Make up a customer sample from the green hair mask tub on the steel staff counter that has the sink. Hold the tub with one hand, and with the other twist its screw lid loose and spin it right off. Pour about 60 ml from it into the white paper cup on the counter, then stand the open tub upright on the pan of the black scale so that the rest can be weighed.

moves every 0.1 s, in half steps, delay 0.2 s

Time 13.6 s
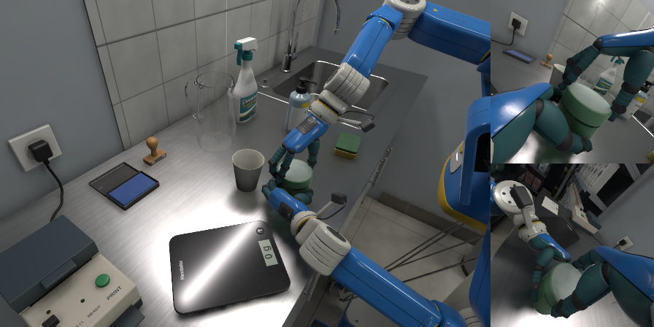C540 R533617382499600500418499443077t515500626i521595627m504590625e601548461 L534631383536534587592500461071t515496624i521411626m504410625e610640297

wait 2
Rt503547494i499475502m501484498
Rt501523500i500487502m500492499
Rt500499500i500501500m500501500
Rt500498500i500502499m500502500
Rt500497500m500504500
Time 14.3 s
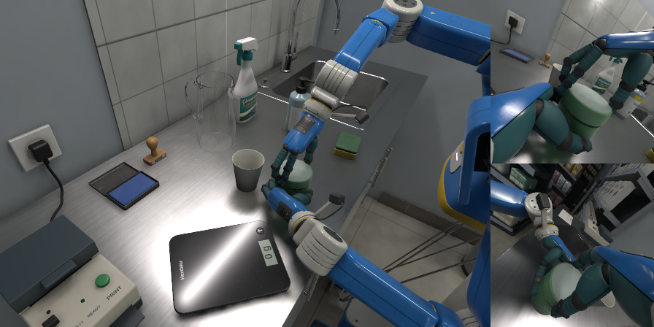C540 R533617382499600499424499434078t515500625i521595627m504590626e602550462 L533631383537534586592500460071t515496624i521410626m504410625e609640297

hold
hold
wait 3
Ri501501500
Rt500502501
hold
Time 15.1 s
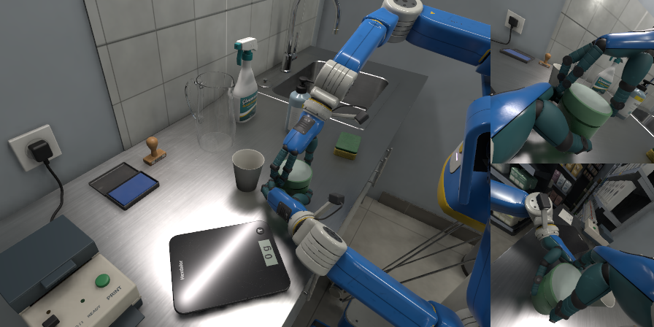C540 R533618382499600499425499434085t515496625i521599626m504594626e601550462 L533631383537534586592500460071t515496624i521410626m504410625e609640297

Rt500501500
hold
R503498501502516499500i500498500 L502496499500498500500
R504498500502542499500 L502496499500496500500
R504498500502568499500e493472474 L503496498500492500500
R503496498500586500500 L506498499501492502500
R502496499498598501500m500499500 L504498500501490502500
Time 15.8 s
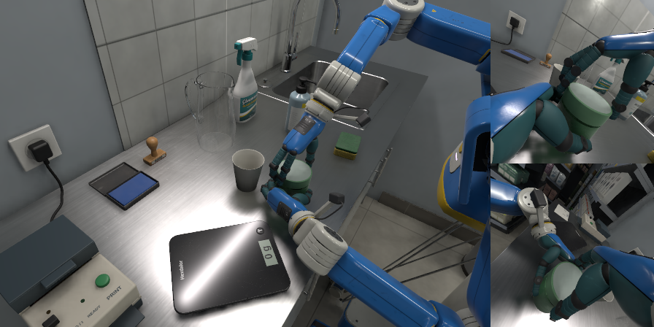C540 R533618382500600500413500450085t515497625i521598626m504595626e601545459 L533631383536534587593500462071t514496624i521410626m504410625e610640297

R502496499498604501500i500498500 L503496501500490500500
R502498499500606500500i500499500 L503498501500490500500
R502496499500606500500 L503498498500492500500e519502513
R504496500500596500500i500501500 L503496498500492500500
R504498500500584500500e479534434 L504496500501492502500
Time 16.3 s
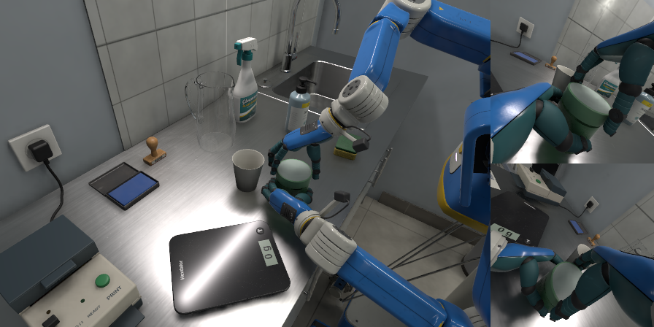C540 R533618382500600500406500535084t515497625i521596626m504595626e595543442 L533631383528534590595500470071t515496624i521410626m504409625e615641299

R504498500501558502500i500499501e484546459 L505498502501492502500
R503498501500528500500t501501501i500497502 L504498503
hold
R505498502i499496501
hold
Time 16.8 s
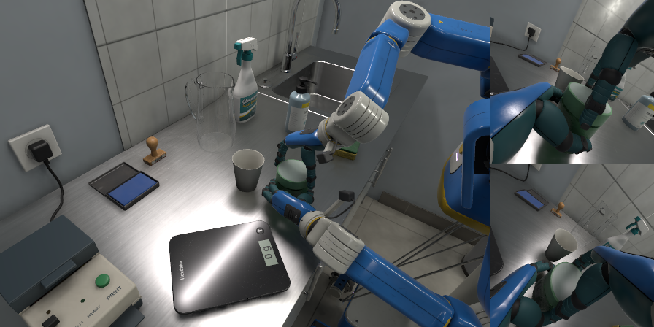C540 R533618382500600499437500578084t514496625i522595627m504594626e592549433 L533631382523534591597500476071t515496624i520410626m504410625e618641301

Ri499496501
Rt500502501
Rt501497499i500506498m500495500
Ri500507498
Rt500497499i500507498m500495500
Rt500508501i500499500m500498499
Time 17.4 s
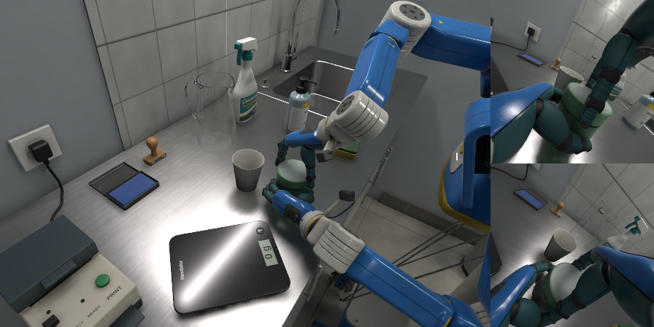C540 R533618383500600500437500577087t515494625i521599626m504592626e592549433 L533631382523534591597500476071t515496624i520410626m504410625e618641301

Rt501529502i499484503m501491499
Rt502547498i499471503m501485498
Rt502549495i499470502m501481498
Rt502549493i499471501m500479497
R501498502500496500500t502548492
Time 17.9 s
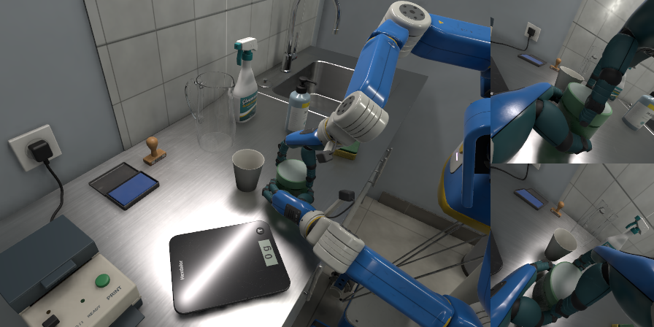C540 R533618382500600500437500577076t516502626i521594627m504591625e592549433 L533631382523534591597500476071t515496624i520410626m504409625e618641301

R501498502500474500500e505482513 L503496501500504500500
R501498502500446500500 L501496502500506500500
R501498502500420500500 L501498502501508502500
R501498502499404498500 L501498502501510502500
R502498503499398498500 L501498502500512500500
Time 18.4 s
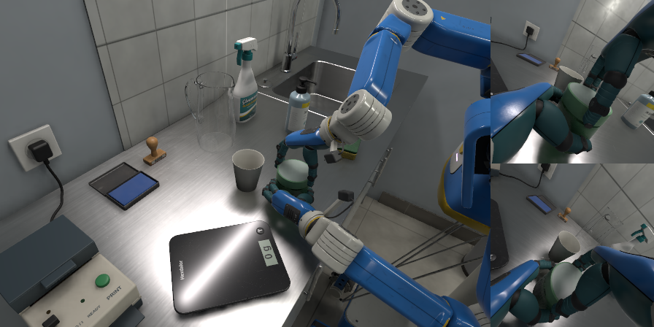C540 R533618382499600500419499559075t516502626i521594627m502591625e594545440 L533631382525534590596500473071t515496624i520410626m504409625e616641300

R503498501499394498500 L501496502500512500500
R503498501500394500500 L500498500500510500500
R502498499500398500500 L500498500501510502500
R502498499500412500500e513514532 L500496500501510502500
R502496499498428501500 L500496500500508500500
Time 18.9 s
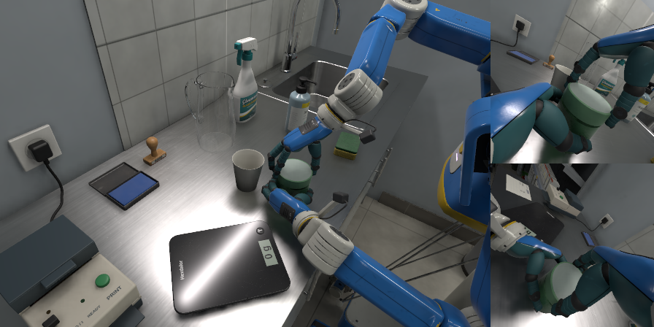C540 R533617383500600500404500472075t516502626i521594627m502591625e600547459 L533631383534534588593500464071t515496624i521410626m504410625e611641298

R502494499500456500500
R503490501
R504484500
R504482500500500500500
R504486500
